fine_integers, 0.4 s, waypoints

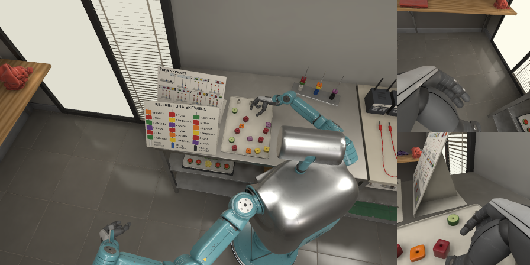R 581 -193 79, -7 63 -77, 100 10 -1, 26, tips 15 19 124, 15 75 126, 7 44 74. L 218 684 340, 37 -64 -67, -52 -74 42, 36, tips 15 -21 125, 21 -72 126, 4 -72 125. Base. Camera -176 470 1433, 49 -19 -85, -45 -89 -6
58149,-19344,7895,-17234,-18932,-6072,2564,1478,1866,12434,1518,7485,12555,667,4375,7430,21811,68390,34010,23709,-5336,7259,3599,1493,-2141,12451,2125,-7242,12568,389,-7239,12502,0,0,0

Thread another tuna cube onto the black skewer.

59038,-14852,4665,-16649,-19171,-6167,2560,1493,1827,12435,1520,7487,12552,668,4378,7443,21790,68375,33992,23704,-5338,7268,3598,1489,-2152,12452,2122,-7256,12569,461,-7286,12542,0,-1,-1
